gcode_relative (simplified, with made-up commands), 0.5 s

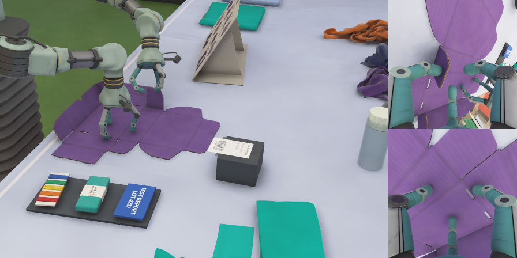R 581 -76 817, -1 0 -100, -96 -29 1, 85, tips 0 -50 147, 44 25 147, -44 26 147. L 638 100 863, 21 -57 -80, 74 -44 51, 44, tips 0 31 133, 24 -16 134, -26 -15 133. Base. Camera 1157 -1377 1656, -21 83 -51, 97 26 3

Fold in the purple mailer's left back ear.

T1 G91 G1 X0.0 Y0.0 Z0.0 A0.0 B0.0 C0.0 S82.2
T1 M100 (index) -1.0 0.9 0.1
T2 G91 G1 X-0.5 Y-34.6 Z-9.5 A8.9 B-0.5 C2.5 S47.8
T2 M100 (index) 2.3 0.3 -1.2
